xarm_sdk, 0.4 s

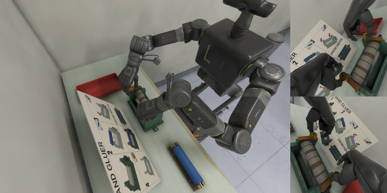R 590 -72 143, -1 0 -100, 88 48 -1, 19, tips 26 22 124, 15 69 126, 6 43 74, -10 40 66, -21 39 60. L 594 90 142, 0 0 -100, -88 47 0, 19, tips 6 -22 124, 15 -69 125, 6 -43 74, -10 -40 66, -21 -39 60. Base. Camera 740 318 681, -30 -49 -82, -87 49 2
right.set_servo_cartesian([590.2, -72.3, 142.9, -179.7, -0.3, 118.8])
right.set_gripper_position(168)
right.move_thumb(26.0, 22.3, 124.4)
right.move_index(15.4, 69.4, 125.8)
right.move_middle(6.3, 43.4, 74.1)
right.move_ring(-9.9, 40.2, 65.8)
right.move_little(-21.4, 39.3, 59.6)
left.set_servo_cartesian([593.7, 89.8, 142.0, -180.0, -0.1, -118.2])
left.set_gripper_position(172)
left.move_thumb(5.9, -21.9, 123.6)
left.move_index(15.1, -69.0, 125.4)
left.move_middle(6.4, -43.4, 74.5)
left.move_ring(-9.7, -40.1, 66.4)
left.move_little(-20.8, -39.0, 59.6)
base.move(0.0, 0.0, 0.0)

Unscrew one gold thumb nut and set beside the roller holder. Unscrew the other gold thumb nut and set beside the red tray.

right.set_servo_cartesian([567.8, -109.1, 141.9, -180.0, -0.1, 118.5])
right.set_gripper_position(140)
right.move_thumb(14.0, 25.8, 124.8)
right.move_index(15.2, 69.2, 126.1)
right.move_middle(6.1, 43.7, 73.4)
right.move_ring(-9.7, 40.4, 65.9)
right.move_little(-21.1, 39.3, 59.7)
left.set_servo_cartesian([555.4, 87.6, 142.0, -179.9, -0.1, -118.4])
left.set_gripper_position(144)
left.move_thumb(18.4, -25.8, 123.9)
left.move_index(15.1, -69.9, 125.2)
left.move_middle(6.2, -43.7, 74.0)
left.move_ring(-9.7, -40.1, 66.6)
left.move_little(-21.4, -39.0, 59.5)
base.move(0.1, -0.6, -0.2)
